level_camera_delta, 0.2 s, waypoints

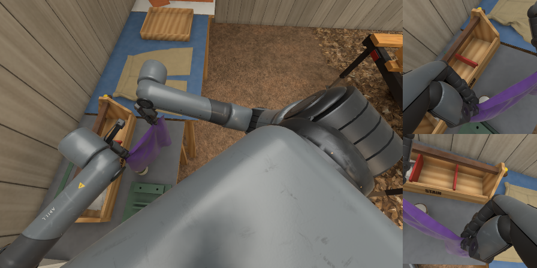R -192 561 328, 22 93 -28, -84 33 43, 0, tips 17 35 122, 24 48 124, 6 45 123, -14 43 57. L -274 553 192, 33 94 -3, 82 -31 -49, 0, tips 16 -37 122, 24 -49 124, 6 -46 124, -14 -43 56. Base. Head -36 64. Camera 837, 0 90 44, 100 0 0

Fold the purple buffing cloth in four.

R522491478496515493500t505533483i499483491m500486490r500500500 L504491489496517494500t506466483i498519490m500516489r500500500 B500500500
